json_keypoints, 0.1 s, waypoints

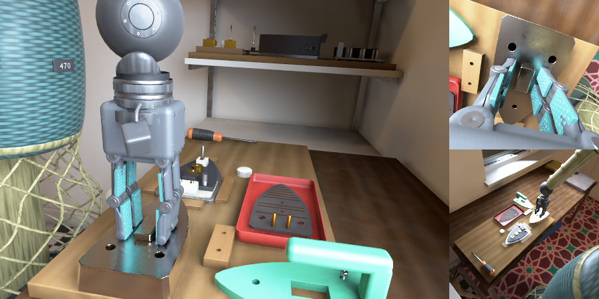R 606 -294 71, 1 0 -100, -98 -17 -1, 36. Camera 798 -593 280, -29 90 -31, 94 32 5
{"arm": {"points": [604.4, -294.0, 190.6, 633.5, -289.4, 70.9, 578.1, -299.2, 70.2]}}

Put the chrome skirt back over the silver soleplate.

{"arm": {"points": [604.4, -293.8, 190.2, 633.6, -289.2, 70.5, 578.2, -299.0, 69.8]}}
